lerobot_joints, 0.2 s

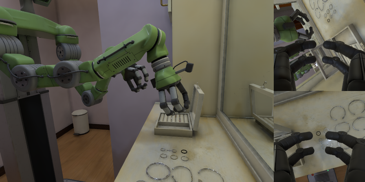R joints -5 47 34 35 134 116 -111, 758 -174 140, 36 -10 -93, -26 -97 0, 23, tips 18 -20 131, 18 19 131, -18 20 131, -18 -19 130. L joints -18 17 18 112 158 109 122, 612 -38 207, 70 -47 -53, -29 50 -82, 12, tips 18 14 131, 18 -14 131, -18 -14 131, -18 14 131. Torso joints 649. Camera 752 -654 311, -26 94 -20, 96 26 -5
{"right_j1.pos": -4.7, "right_j2.pos": 46.6, "right_j3.pos": 33.8, "right_j4.pos": 34.9, "right_j5.pos": 134.3, "right_j6.pos": 115.5, "right_j7.pos": -110.5, "right_grip.pos": 18, "right_thumb_x.pos": 18.4, "right_thumb_y.pos": -19.8, "right_thumb_z.pos": 130.9, "right_index_x.pos": 18.4, "right_index_y.pos": 19.4, "right_index_z.pos": 130.6, "right_middle_x.pos": -18.4, "right_middle_y.pos": 19.5, "right_middle_z.pos": 130.6, "right_ring_x.pos": -18.4, "right_ring_y.pos": -19.2, "right_ring_z.pos": 130.4, "left_j1.pos": -18.5, "left_j2.pos": 16.7, "left_j3.pos": 18.1, "left_j4.pos": 112.1, "left_j5.pos": 157.5, "left_j6.pos": 109.3, "left_j7.pos": 121.7, "left_grip.pos": 9, "left_thumb_x.pos": 18.4, "left_thumb_y.pos": 14.0, "left_thumb_z.pos": 130.7, "left_index_x.pos": 18.4, "left_index_y.pos": -13.8, "left_index_z.pos": 130.6, "left_middle_x.pos": -18.4, "left_middle_y.pos": -13.8, "left_middle_z.pos": 130.6, "left_ring_x.pos": -18.4, "left_ring_y.pos": 13.8, "left_ring_z.pos": 130.6, "t1.pos": 648.5}

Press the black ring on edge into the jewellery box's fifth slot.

{"right_j1.pos": -4.7, "right_j2.pos": 46.7, "right_j3.pos": 33.9, "right_j4.pos": 35.3, "right_j5.pos": 133.9, "right_j6.pos": 116.2, "right_j7.pos": -111.0, "right_grip.pos": 18, "right_thumb_x.pos": 18.4, "right_thumb_y.pos": -19.3, "right_thumb_z.pos": 130.2, "right_index_x.pos": 18.4, "right_index_y.pos": 19.9, "right_index_z.pos": 130.9, "right_middle_x.pos": -18.4, "right_middle_y.pos": 19.8, "right_middle_z.pos": 131.0, "right_ring_x.pos": -18.4, "right_ring_y.pos": -19.5, "right_ring_z.pos": 130.5, "left_j1.pos": -18.6, "left_j2.pos": 17.0, "left_j3.pos": 18.5, "left_j4.pos": 111.8, "left_j5.pos": 157.2, "left_j6.pos": 109.9, "left_j7.pos": 121.6, "left_grip.pos": 9, "left_thumb_x.pos": 18.4, "left_thumb_y.pos": 14.0, "left_thumb_z.pos": 130.7, "left_index_x.pos": 18.4, "left_index_y.pos": -14.1, "left_index_z.pos": 130.7, "left_middle_x.pos": -18.4, "left_middle_y.pos": -14.1, "left_middle_z.pos": 130.7, "left_ring_x.pos": -18.4, "left_ring_y.pos": 14.1, "left_ring_z.pos": 130.8, "t1.pos": 623.4}
